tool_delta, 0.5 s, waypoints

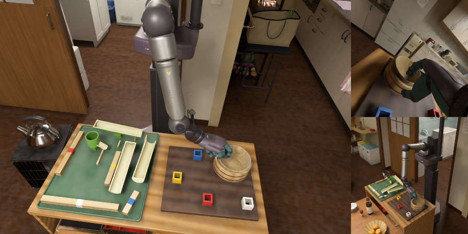R 210 763 563, 31 95 -6, 93 -32 -16, 43, tips 15 15 124, 24 72 125, 6 73 125, -10 41 61, -21 39 55. Base. Camera 853, 3 70 71, 100 -4 0

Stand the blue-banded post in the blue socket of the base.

R500501500500500500493t500507501i500500500m500500500r500501504l500500504 B500500500
